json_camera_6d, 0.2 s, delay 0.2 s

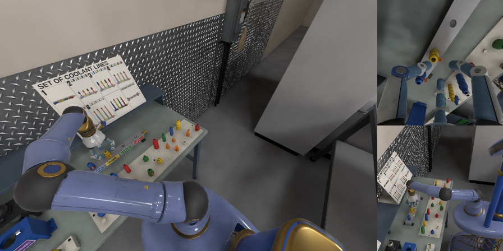R -437 133 717, 0 68 73, 79 44 -42, 41, tips 0 -28 146, 25 14 146, -24 15 146. Base. Camera 729, 0 -67 -74
{"arm": {"position": [-0.437, 0.133, 0.717], "rotation": [0.609, -0.580, 0.542, 0.793, 0.445, -0.416], "gripper": 0.041, "thumb": [0.000, -0.028, 0.146], "index": [0.025, 0.014, 0.146], "middle": [-0.024, 0.015, 0.146]}, "base": [0.000, 0.000, 0.000]}

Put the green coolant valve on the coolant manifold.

{"arm": {"position": [-0.397, 0.150, 0.700], "rotation": [-0.125, -0.727, 0.675, 0.992, -0.094, 0.083], "gripper": 0.042, "thumb": [0.000, -0.028, 0.147], "index": [0.025, 0.014, 0.146], "middle": [-0.025, 0.014, 0.147]}, "base": [0.000, 0.000, 0.000]}
